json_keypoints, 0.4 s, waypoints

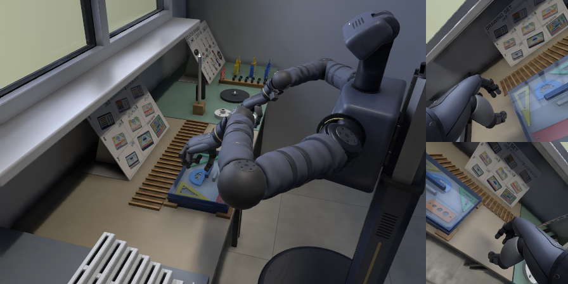R 450 -149 123, 0 0 -100, 96 28 0, 20, tips 14 23 124, 15 72 126, 7 43 74, -10 40 66, -21 39 60. L 438 268 176, 10 1 -99, -96 -28 -10, 40, tips 15 -19 124, 24 -75 125, 6 -74 125, -10 -41 66, -21 -39 60. Base. Camera -28 1054 816, 40 -75 -52, -87 -49 3
{"right": {"points": [449.4, -149.3, 242.5, 430.7, -154.5, 122.4, 468.8, -143.5, 122.6], "thumb": [14.4, 22.7, 124.1], "index": [15.2, 71.6, 125.7], "middle": [6.5, 43.1, 73.8], "ring": [-10.3, 39.6, 66.2], "little": [-21.3, 38.8, 59.7]}, "left": {"points": [425.7, 267.6, 295.1, 409.2, 260.1, 172.7, 467.0, 276.8, 178.8], "thumb": [15.1, -18.9, 124.1], "index": [24.2, -74.6, 125.3], "middle": [6.4, -74.2, 124.9], "ring": [-9.5, -40.6, 65.7], "little": [-20.9, -39.3, 59.9]}, "base": [0.0, 0.0, 0.000]}

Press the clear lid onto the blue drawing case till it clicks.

{"right": {"points": [449.4, -150.1, 241.8, 430.5, -155.2, 121.7, 469.4, -144.4, 121.9], "thumb": [14.5, 22.8, 124.1], "index": [15.1, 71.2, 125.7], "middle": [6.5, 43.3, 73.5], "ring": [-10.4, 39.7, 66.4], "little": [-20.9, 38.8, 59.6]}, "left": {"points": [421.0, 282.7, 298.7, 404.8, 275.7, 176.2, 463.1, 292.6, 182.7], "thumb": [15.2, -19.0, 124.1], "index": [24.1, -75.0, 125.2], "middle": [6.3, -74.3, 124.9], "little": [-21.1, -39.3, 59.5]}, "base": [-0.1, 0.0, 0.001]}
